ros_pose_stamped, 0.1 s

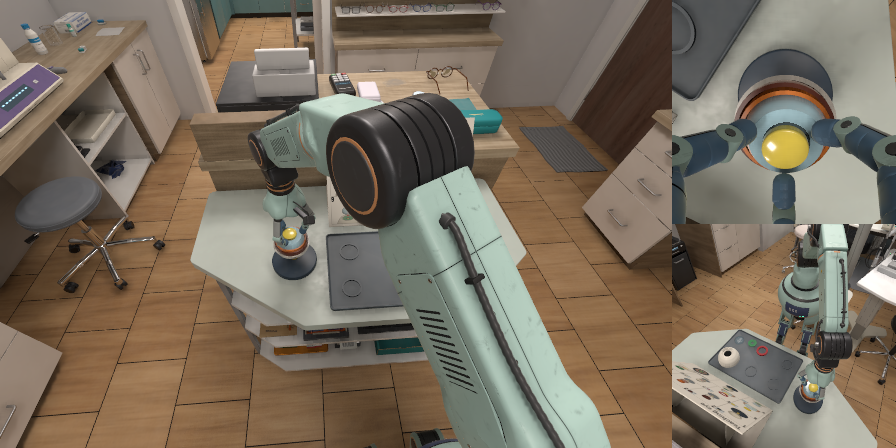R 544 205 129, 0 0 -100, -1 100 0, 46, tips 0 -31 147, 27 16 146, -27 15 147. Base. Camera 49 194 718, 64 -14 -76, -21 -98 0
pose: {position: {x: 0.5442, y: 0.2048, z: 0.1294}, orientation: {x: -0.004, y: 1.000, z: -0.002, w: 0.001}}
gripper: {position: 0.0456}
thumb: {thumb_x: 0.0000, thumb_y: -0.0308, thumb_z: 0.1470}
index: {index_x: 0.0267, index_y: 0.0155, index_z: 0.1465}
middle: {middle_x: -0.0267, middle_y: 0.0154, middle_z: 0.1467}
base: {forward: 0.0000, left: 0.0000, turn_left: 0.000}

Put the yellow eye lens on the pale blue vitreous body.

pose: {position: {x: 0.5442, y: 0.2051, z: 0.1295}, orientation: {x: -0.004, y: 1.000, z: -0.002, w: 0.001}}
gripper: {position: 0.0443}
thumb: {thumb_x: 0.0000, thumb_y: -0.0301, thumb_z: 0.1461}
index: {index_x: 0.0262, index_y: 0.0151, index_z: 0.1465}
middle: {middle_x: -0.0256, middle_y: 0.0154, middle_z: 0.1467}
